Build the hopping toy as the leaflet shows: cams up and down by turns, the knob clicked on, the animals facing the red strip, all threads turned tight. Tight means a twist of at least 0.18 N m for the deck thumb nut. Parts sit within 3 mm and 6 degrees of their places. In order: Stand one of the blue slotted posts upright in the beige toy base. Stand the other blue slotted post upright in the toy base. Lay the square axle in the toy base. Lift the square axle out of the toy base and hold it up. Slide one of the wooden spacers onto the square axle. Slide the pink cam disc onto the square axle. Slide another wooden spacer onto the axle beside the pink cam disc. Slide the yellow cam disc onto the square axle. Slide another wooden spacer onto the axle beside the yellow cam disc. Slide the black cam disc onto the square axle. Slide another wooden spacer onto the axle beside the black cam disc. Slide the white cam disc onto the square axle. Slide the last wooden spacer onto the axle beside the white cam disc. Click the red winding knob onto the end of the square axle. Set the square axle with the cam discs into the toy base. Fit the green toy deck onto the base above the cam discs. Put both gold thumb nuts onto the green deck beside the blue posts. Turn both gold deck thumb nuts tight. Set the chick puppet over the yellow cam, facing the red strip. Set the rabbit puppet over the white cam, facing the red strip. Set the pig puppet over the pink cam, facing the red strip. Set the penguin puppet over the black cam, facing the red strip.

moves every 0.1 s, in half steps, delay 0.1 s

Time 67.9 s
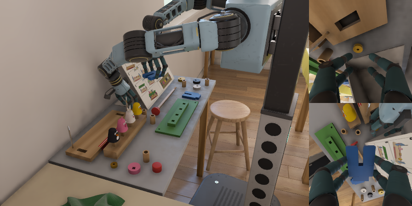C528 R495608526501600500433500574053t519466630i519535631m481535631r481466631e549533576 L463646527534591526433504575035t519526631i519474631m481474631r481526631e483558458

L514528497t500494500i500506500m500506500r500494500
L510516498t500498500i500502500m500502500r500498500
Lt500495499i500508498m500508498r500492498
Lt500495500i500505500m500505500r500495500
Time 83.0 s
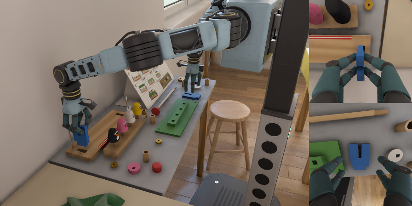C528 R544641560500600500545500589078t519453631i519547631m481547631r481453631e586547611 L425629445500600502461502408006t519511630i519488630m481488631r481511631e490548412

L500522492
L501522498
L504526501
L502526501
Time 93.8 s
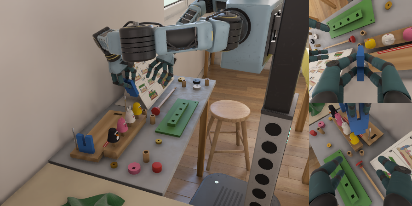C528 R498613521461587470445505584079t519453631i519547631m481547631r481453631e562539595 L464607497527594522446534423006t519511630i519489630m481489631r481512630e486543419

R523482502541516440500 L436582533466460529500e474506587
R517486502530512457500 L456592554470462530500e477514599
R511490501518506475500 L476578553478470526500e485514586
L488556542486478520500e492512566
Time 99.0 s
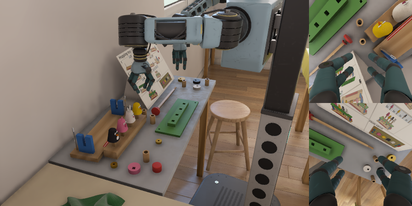C528 R527615573500600500489500599079t519453631i519547631m481547631r481453631e587530610 L481625521498600497408497461033t519525631i519475631m481475631r481525631e481543450

L602572577497602497500
L587558560497584497500
L566540541499562496500
L540520521500536498500
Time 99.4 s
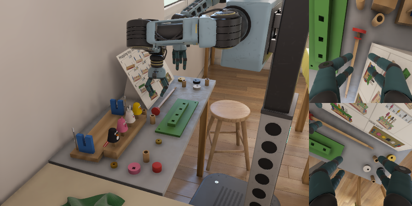C528 R527615573500600500489500599079t519453631i519547631m481547631r481453631e587530610 L498637535498600495402499521033t519525631i519475631m481475631r481525631e486551469

hold
hold
hold
hold
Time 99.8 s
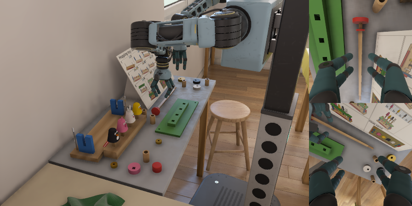C528 R527615573500600500489500599079t519453631i519547631m481547631r481453631e587530610 L503640538498600495407500536033t519525631i519475631m481475631r481525631e487553473

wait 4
R501498496 L499500496
hold
L499500496
hold
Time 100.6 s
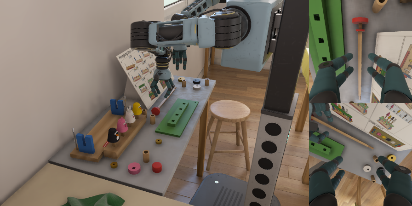C528 R527615573500600500489500599079t519453631i519547631m481547631r481453631e587530610 L503640537498600495407500536033t519525631i519475631m481475631r481525631e487553473

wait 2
L501512498
L501524496
L500540494
L500548492502500500500
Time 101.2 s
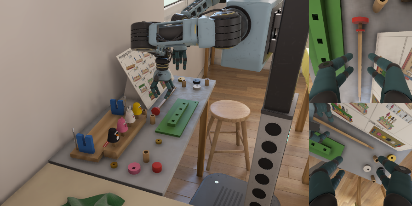C528 R527615573500600500489500599079t519453631i519547631m481547631r481453631e587530610 L503642537498600495407500536033t519525631i519475631m481475631r481525631e488554473

L502548491
L500538494t500495500i500504500m500506500r500495500
L501524496
Lt500495500i500504500m500506500r500495500
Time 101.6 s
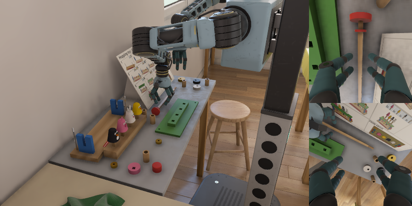C528 R527615573500600500489500599079t519453631i519547631m481547631r481453631e587530610 L503650536499600495407500536031t519524631i519476631m481476631r481524631e489558473

Lt500495500i500504501m500506500r500495500
L501500498t500495500i500504501m500506500r500495500
Lt500495500i500505500m500506500r500495500
Lt500495500i500506500m500506500r500495500
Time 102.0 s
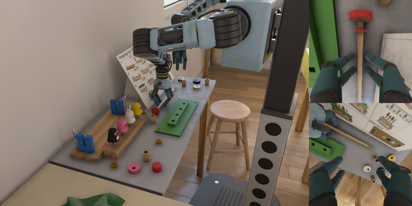C528 R527615573500600500489500599079t519453631i519547631m481547631r481453631e587530610 L503651536498600495407500536020t519517631i519481631m481484631r481518631e489559473

Lt500495500i500506500m500506500r500495500
Lt500495500i500505500m500506500r500495500
Lt500500499i500506500m500501500r500495500
Lt500501500i500506500r500500499
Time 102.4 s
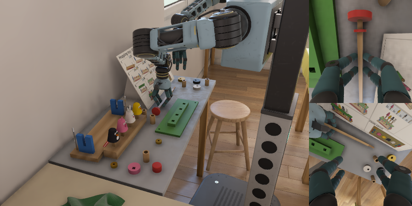C528 R527615573500600500489500599079t519453631i519547631m481547631r481453631e587530610 L503651536498600496407500536008t519512631i519487631m481489632r481513631e489559473

Lt500485493i500521489m500523488r500479489
Lt500472484i500537473m500540471r500461473
Lt500464474i500545456m500547454r500453456
L501496498
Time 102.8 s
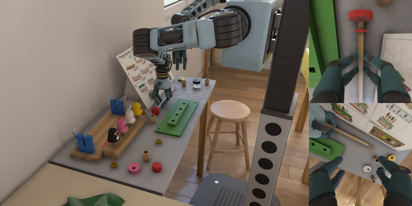C528 R527615573500600500489500599079t519453631i519547631m481547631r481453631e587530610 L503651536498600496407500536003t519510630i519491631m481491631r481511631e489559473

L501484498
L501470496t500467476
L498446490r500455457
L494426477
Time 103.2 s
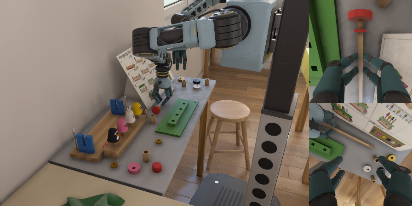C528 R527615573500600500489500599079t519453631i519547631m481547631r481453631e587530610 L503649536498600496407500536002t519509630i519491631m481491631r481510630e488558473

L484416444502498500500
L473418410
L461422386504498499500
L454428375e479448361
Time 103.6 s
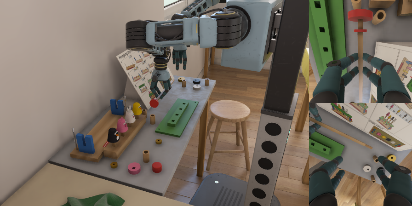C528 R527615573500600499489501599079t519453631i519547631m481547631r481453631e587530610 L500636528498600497406499535002t519509630i519491631m481491631r481510630e483549462

L448432375501496498500e496454354
L442438374501496498500e510462353
L432446379501496498500e524476356
L423452381501496498500e536482363
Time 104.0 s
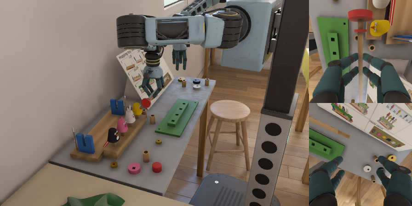C528 R527615573500600500489500599079t519453631i519547631m481547631r481453631e587530610 L491624507499600499406499534002t519509630i519491631m481491631r481510630e482541436

L413462384501496498500
L406470388
L396480392502498500500
L388488400502496500500
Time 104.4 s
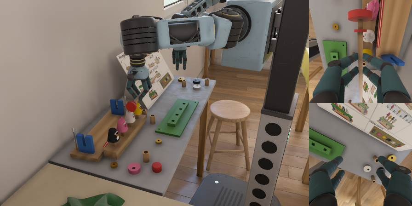C528 R527615573500600500489500599079t519453631i519547631m481547631r481453631e587530610 L477617487500600502405500532002t519509630i519491631m481491631r481510630e489539413

L382500408502496500500
L378508415502496500500
L374520426
L375526437502496501500
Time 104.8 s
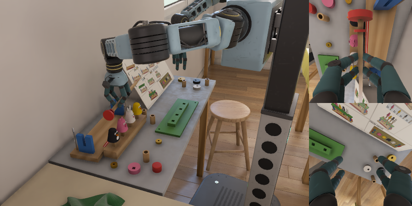C528 R527615573500600500489500599079t519453631i519547631m481547631r481453631e587530610 L457616470502600504405500530002t519509630i519491631m481491631r481510630e494541405

L396526454t500467477i500545455
L424520468500498502500
L458510482
L483504492
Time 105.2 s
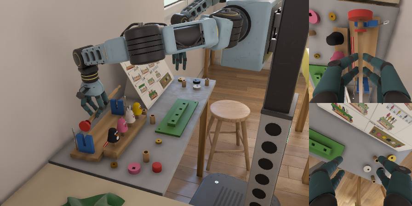C528 R527615573500600500489500599079t519453631i519547631m481547631r481453631e587530610 L438620461502600505404501528002t519509630i519491631m481491631r481510630e492543409

hold
hold
hold
hold
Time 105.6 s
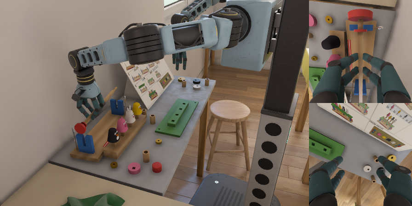C528 R527615573500600500489500599079t519453631i519547631m481547631r481453631e587530610 L436621460502600505404500528002t519509630i519491631m481491631r481510630e491543410

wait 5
Re500500500 L502498501e498492507
L503498503
hold
L504496501
